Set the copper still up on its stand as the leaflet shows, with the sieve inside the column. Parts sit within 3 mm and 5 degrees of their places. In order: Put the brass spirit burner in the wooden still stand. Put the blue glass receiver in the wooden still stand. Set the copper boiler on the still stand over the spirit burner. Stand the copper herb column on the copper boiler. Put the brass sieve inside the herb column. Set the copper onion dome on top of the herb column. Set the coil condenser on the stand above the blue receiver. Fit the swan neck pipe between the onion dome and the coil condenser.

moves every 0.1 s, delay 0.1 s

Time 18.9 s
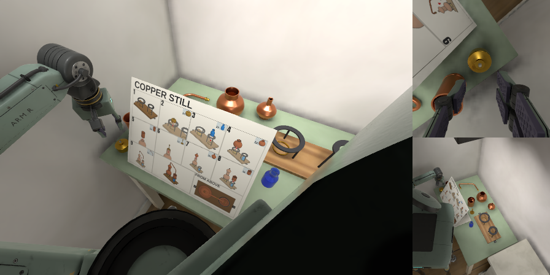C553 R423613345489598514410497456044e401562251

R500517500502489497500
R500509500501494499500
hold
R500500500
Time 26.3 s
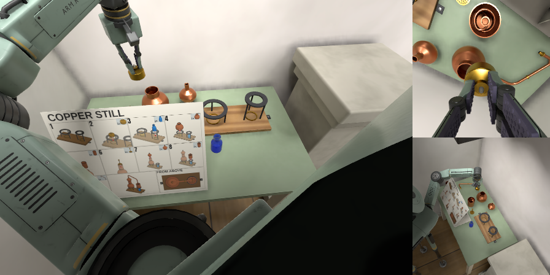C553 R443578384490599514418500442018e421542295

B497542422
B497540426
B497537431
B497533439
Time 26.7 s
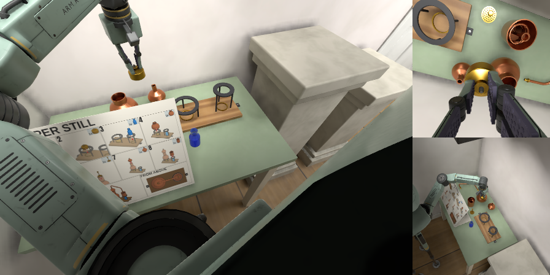C553 R443578384490599514418500442018e421542295

B498529445
B498526451
B498522458
B498517468
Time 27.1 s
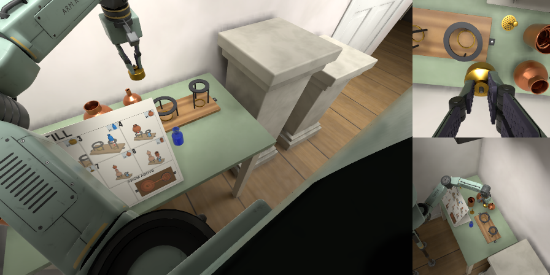C553 R443578384490599514418500442018e420542294

B498513476
B499508485
hold
hold
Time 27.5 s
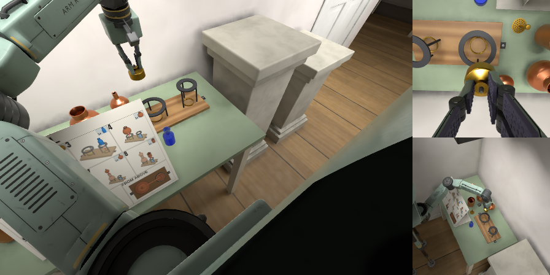C553 R443578384490599514418500442018e420542294

hold
hold
hold
R502510500500503500500
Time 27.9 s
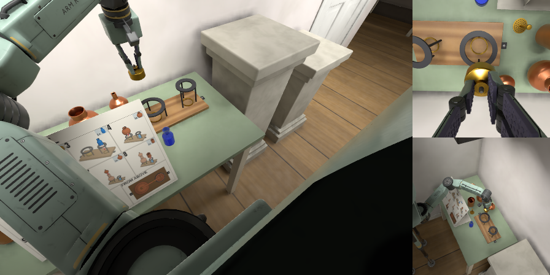C553 R443578384490599514418500442018e420542294

R503523501500506500500
R503537501500509500500
R503545501500511500500e490523497
R503550500500512499500e490525497
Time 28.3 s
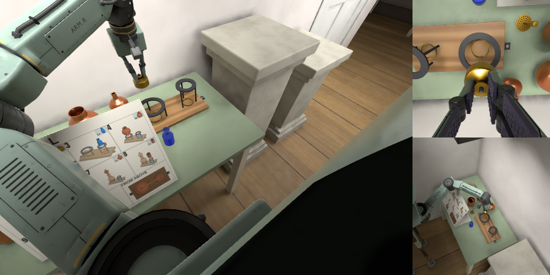C553 R445591384492599515412500452018e417550293

R502549500500512499500e490526495
R501541500500510499500e492523496
R500529500500507500500
R501515500
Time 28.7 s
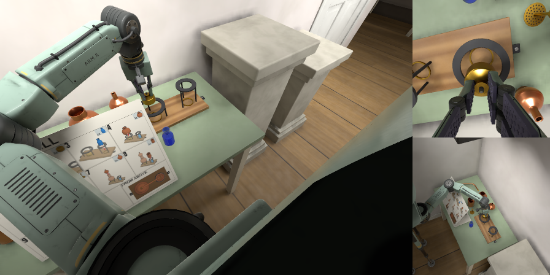C553 R445609384495599516406501466018e413559292

R500506500500501500500
R500500500
hold
hold
Re501487497
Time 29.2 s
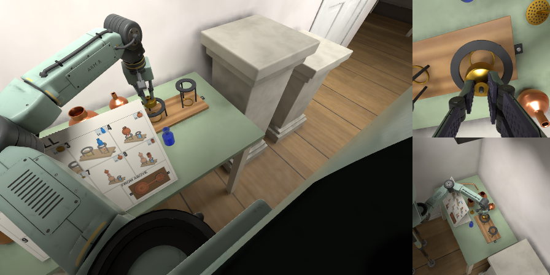C553 R445610384495599516406501466018e413560292

Re504473496
Re506466495
Re508467496
Re509469496
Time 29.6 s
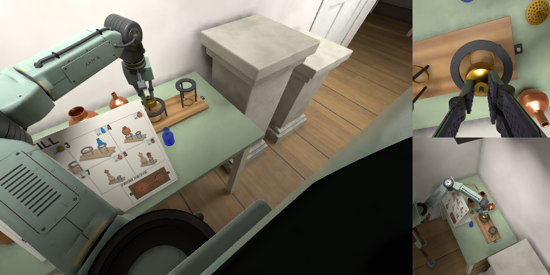C553 R445610384495599516406501466018e415548291

Re508476497
hold
hold
hold
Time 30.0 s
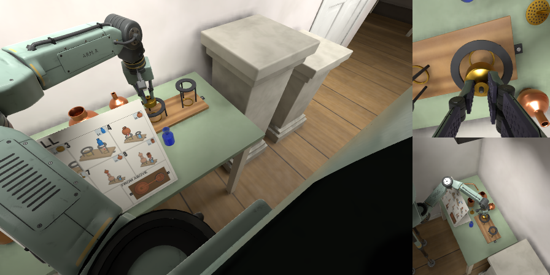C553 R445610384495599516406501466018e418542290

R500509500e496511501
R500518500e493521503
R500525500e494522504
R500525500500501501500e497515503
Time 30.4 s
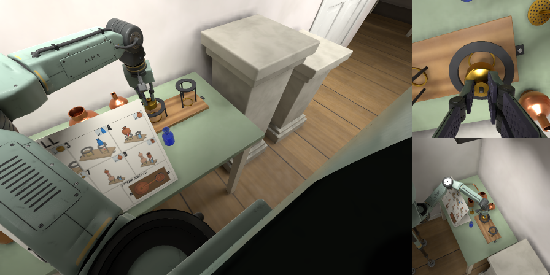C553 R445615384495599516406501466018e416549291

R500525500e498512503
R500524500e498511503
R500519500e498509502
R500514499e499507502
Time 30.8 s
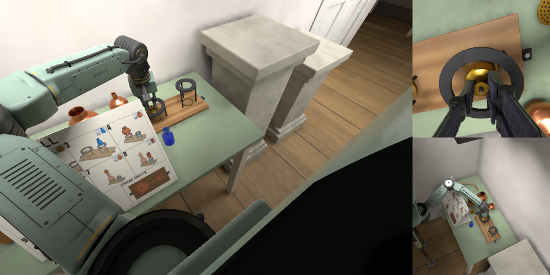C553 R445626384495599515405500467018e415553292

R500510500e499505500
R500508500e500503501
hold
R500501500
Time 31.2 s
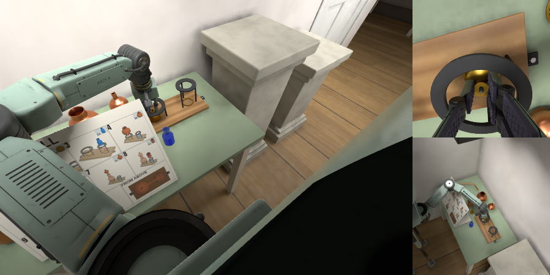C553 R445630384495599516406500467018e415554292

hold
hold
R500500500500500500510
hold
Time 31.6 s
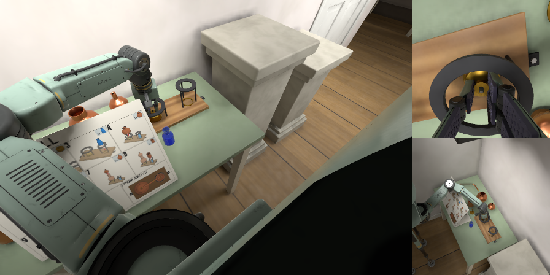C553 R445630384495599516406500467019e415555292

hold
hold
hold
hold
R500491498
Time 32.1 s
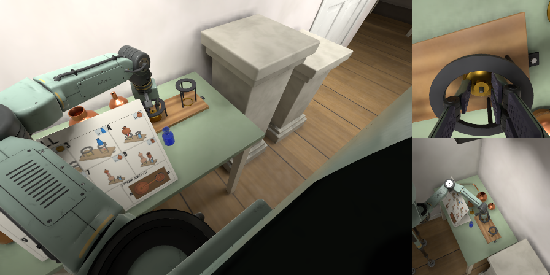C553 R445630385495599516406500467028e415555292

R501482497
R501476496
R502474496
R504476493500498501500e501484493
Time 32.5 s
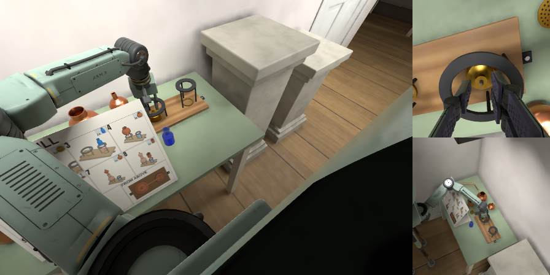C553 R446621383495599516406500467028e414551290

R508479490501495501538
R514486484503491503500e497493490
R519491479505488504500e495499489
R524494475506485505500e495503491
